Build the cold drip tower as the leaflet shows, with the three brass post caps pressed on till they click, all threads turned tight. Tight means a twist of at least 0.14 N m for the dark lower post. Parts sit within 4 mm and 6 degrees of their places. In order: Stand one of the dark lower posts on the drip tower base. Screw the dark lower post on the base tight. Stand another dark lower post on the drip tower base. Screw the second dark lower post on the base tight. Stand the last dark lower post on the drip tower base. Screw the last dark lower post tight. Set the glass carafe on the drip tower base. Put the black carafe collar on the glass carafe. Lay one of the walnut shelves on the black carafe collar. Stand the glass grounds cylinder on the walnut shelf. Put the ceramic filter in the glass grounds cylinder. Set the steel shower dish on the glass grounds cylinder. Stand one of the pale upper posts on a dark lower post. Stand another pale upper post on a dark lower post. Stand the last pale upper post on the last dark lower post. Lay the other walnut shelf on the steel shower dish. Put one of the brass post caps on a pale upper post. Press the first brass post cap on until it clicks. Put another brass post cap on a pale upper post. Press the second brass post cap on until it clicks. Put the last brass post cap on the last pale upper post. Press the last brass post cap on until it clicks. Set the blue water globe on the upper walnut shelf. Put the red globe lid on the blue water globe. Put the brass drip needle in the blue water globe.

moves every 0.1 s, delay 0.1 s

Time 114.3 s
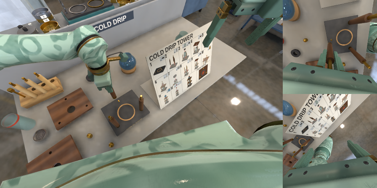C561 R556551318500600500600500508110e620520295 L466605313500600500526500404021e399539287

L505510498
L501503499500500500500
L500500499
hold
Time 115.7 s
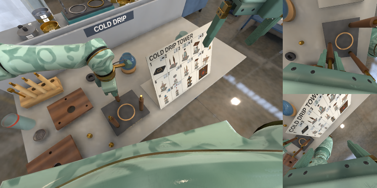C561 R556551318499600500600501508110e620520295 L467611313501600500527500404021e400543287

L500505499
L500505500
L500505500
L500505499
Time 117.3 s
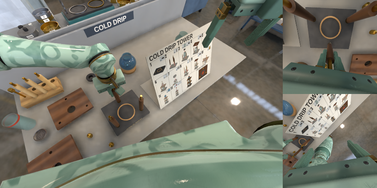C561 R556551318500600500600500508110e620521295 L468615313501600499403500477021e404533290

L500500500501557500500
L500500500501556500500
L500500500500556500500
L500500500500557500500
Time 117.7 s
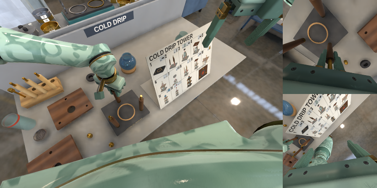C561 R556551318499600500600501508110e620521295 L468615313500600499418500557021e407528291

L500500500500557500500
L500500500500557500500
L500500500500556500500
L500500500500556500500
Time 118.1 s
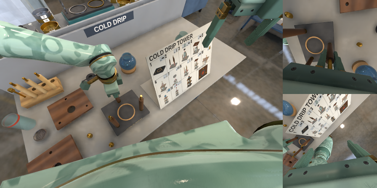C561 R556551318499600500600501508110e620521295 L468615313499600500489500599021e409524292

L500500500500557500500
L500500500500557500500
L500500500500557500500
L500500500500557500500
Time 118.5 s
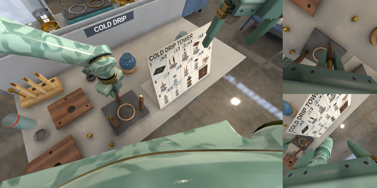C561 R556551318499600500600501508110e620521295 L468615313499600501567500574021e411520292

L500500500500556500500
L500500500500556500500
L500500500500557500500
L500500500500557500500
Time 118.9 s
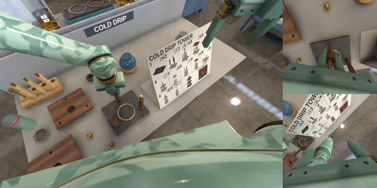C561 R556551318499600500600501508110e620521295 L468615313501600501600500498021e413517292

L500500500500553500500
L500500500500533500500
hold
L500500500500502500500
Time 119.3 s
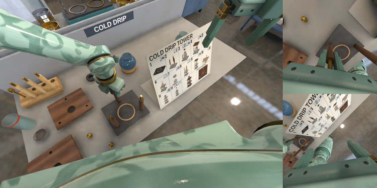C561 R556551318499600500600501508110e620521295 L468615313501600501587500450021e414516292

hold
hold
L500500500500498500510
L500500500500493500500
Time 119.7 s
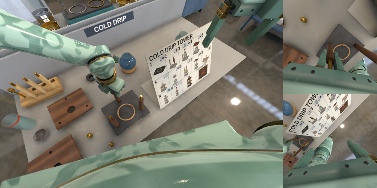C561 R556551318499600500600501508110e620521295 L468615313501600501587500451029e414516292

L500500500500474500500e500499500
L500500499500453500500
L500499499500443500500
L500499499500441500500
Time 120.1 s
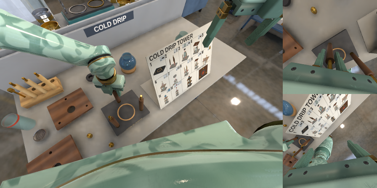C561 R556551318499600500600501508110e620520295 L468615313500600501600500507031e413517292

L500500500500441500500
L500500500500441500500
L500500500500441500500
L500500499500441500500
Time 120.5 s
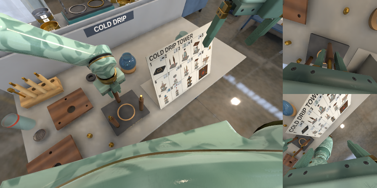C561 R556551318499600500600501508110e620521295 L468615313499600501558500582031e411520292

L500500499501442500500
L500500500501441500500
L500500500500441500500
L500499500500441500500
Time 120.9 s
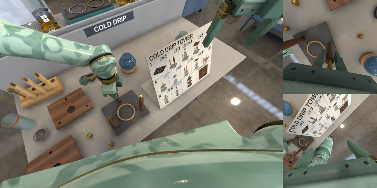C561 R556551318499600500600501508110e620521295 L468615313499600500474500597031e409524292

L500499500501441500500
L500500499501441500500
L500500499500441500500e494509498
L500500500500441500500
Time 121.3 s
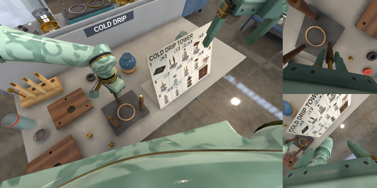C561 R556551318499600500600501508110e620521295 L468615313500600500409500541031e407529291

L500500500500441500500
L500500499500441500500
L500499499500442500500
L500500499500441500500
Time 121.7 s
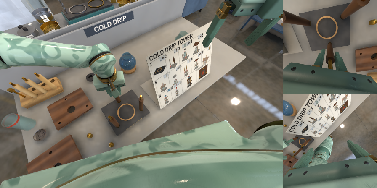C561 R556551318499600500600501508110e620521295 L468615313501600499410500456031e404535290

L500500499500441500500
L500500500500441501500
L500500500500441501500
L500500499500445500481
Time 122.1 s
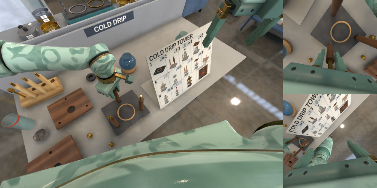C561 R556551318499600500600501508110e620521295 L468615313501600500477500403031e402542288

L500499499501464500500e498506498
L500499500501489500500
L500499500500521500500
L500499500500546500500
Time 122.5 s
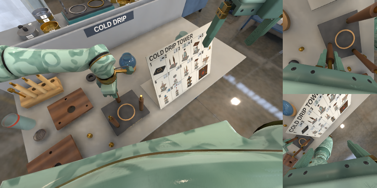C561 R556551318499600500600501508110e620521295 L468615313501600500496500400021e401542288

L500499500500558500500
L500499500500559500500
L500499500500559500500
L500499500500560500500
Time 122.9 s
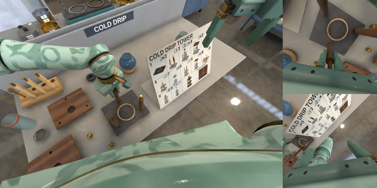C561 R556551318500600500600500508110e620521295 L468615313501600499421500439021e403536289

L500499500500560500500
L500499500500559500500
L500499500500559500500
L500499500500560500500
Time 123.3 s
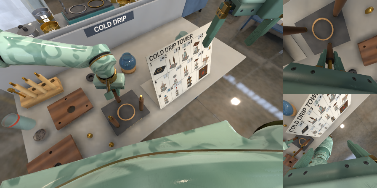C561 R556551318500600500600500508110e620521295 L468615313500600499403500523021e406531291

L500499500500560500500e509485503
L500499500500560500500
L500499500500559500500
L500499500500559500500
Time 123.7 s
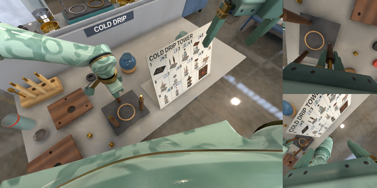C561 R556551318499600500600501508110e620521295 L468615313499600500457500590021e409525292

L500499500500560500500
L501499500500560500500
L500499500500559500500
L500499500500560500500
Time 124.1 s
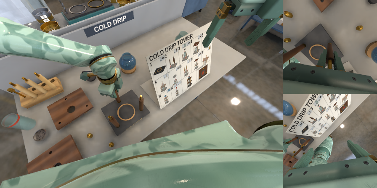C561 R556551318500600500600500508110e620521295 L468615313499600501543500590021e411521292

L500499500500560500500
L500499500500559500500
L500499500500559500500
L500499500500560500500
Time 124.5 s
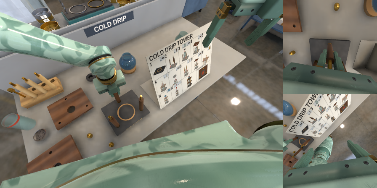C561 R556551318499600500600501508110e620521295 L468615313500600501597500523021e413518292

L500499500500560500500
L500499500500555500500
L500499500500534500500
L500499500500513500500
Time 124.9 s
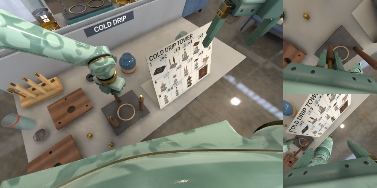C561 R556551318499600500600501508110e620521295 L468615313501600501588500452021e414516292

hold
hold
L500499500500499500510
L500499500500494500500
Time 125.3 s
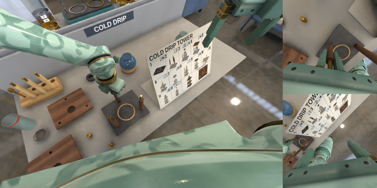C561 R556551318499600500600501508110e620521295 L468615313501600501587500450021e414516292

L500499500500474500500
L500500499500453500500
L500500499500443500500e498503500
L500500499500441500500
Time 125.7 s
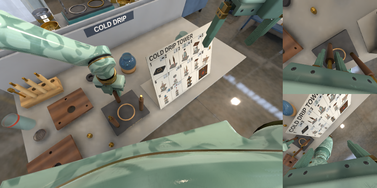C561 R556551318499600500600501508110e620521295 L468615313500600501600500507031e413517292

L500500499500441500500
L500500499500441500500
L500499500500441500500
L500499500500441500500
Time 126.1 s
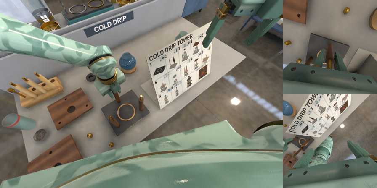C561 R556551318499600500600501508110e620521295 L468615313499600501558500581031e412520292

L500499500501441500500
L500500499501441500500
L500500499500441500500
L500500500500441500500
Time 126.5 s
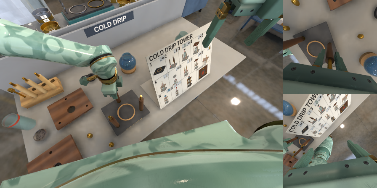C561 R556551318499600500600501508110e620521295 L468615313499600500474500597031e409524292

L500500500501441500500
L500500499501442500500e495508499
L500500499500441500500
L500499500500441500500
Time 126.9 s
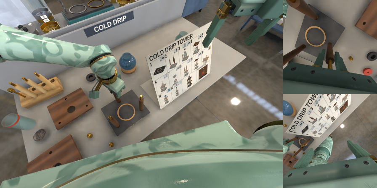C561 R556551318499600500600501508110e620521295 L468615313500600500409500541031e407528291

L500499500500441500500
L500500499500441500500
L500500499500441500500
L500500500500441500500
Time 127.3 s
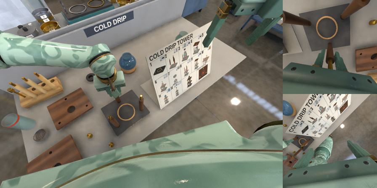C561 R556551318499600500600501508110e620521295 L468615313501600499410500456031e404534290

L500500500500442500500
L500500499500441501500
L500500499500441501500
L500500499501445500481e497511497
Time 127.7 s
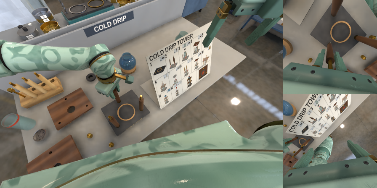C561 R556551318499600500600501508110e620521295 L468615313501600500477500403031e402541288

L500499500501464500500
L500499500500489500500
L500499500500521500500
L500499500500546500500
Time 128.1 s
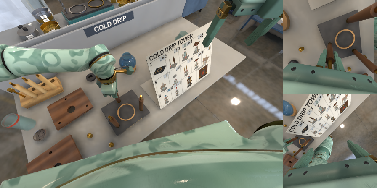C561 R556551318499600500600501508110e620521295 L468615313501600500495500400021e402542288

L500499500500558500500
L500499500500560500500
L500499500500560500500
L500499500500559500500
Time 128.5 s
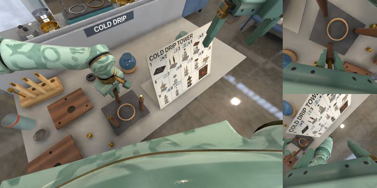C561 R556551318500600500600500508110e620521295 L468615313501600499420500439021e403536290

L500499500500559500500
L500499500500559500500
L500499500500560500500
L500499500500560500500
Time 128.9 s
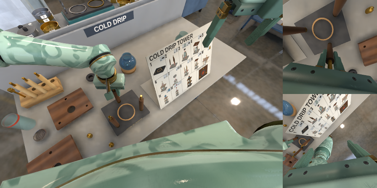C561 R556551318500600500600500508110e620521295 L468615313500600499403500523021e406530291

L500499500500560500500
L500499500500559500500e508484502
L500499500500559500500
L500499500500560500500
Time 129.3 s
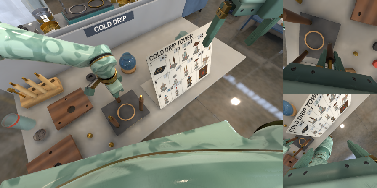C561 R556551318499600500600501508110e620521295 L468616313499600500457500590021e409524292

L500499500500560500500
L500499500500559500500
L500499500500559500500
L500499500500560500500
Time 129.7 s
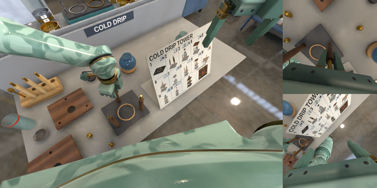C561 R556551318499600500600500508110e620521295 L468616313499600501543500590021e411521292

L500499500500560500500
L500499500500559500500
L500499500500559500500
L500499500500560500500
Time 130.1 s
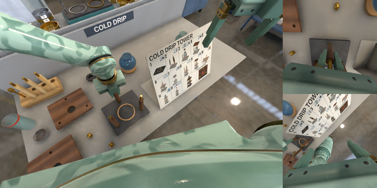C561 R556551318499600500600501508110e620521295 L468616313500600501597500523021e413518292

L500499500500560500500
L500499500500556500500
L500499500500535500500
hold
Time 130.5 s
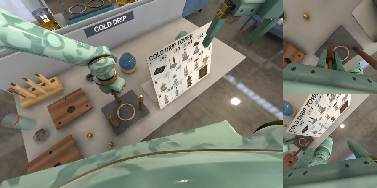C561 R556551318499600500600501508110e620521295 L468616313501600501587500451021e414516292

hold
L500499500500500500500
L500499500500500500510
L500499500500499500500
L500499500500494500500
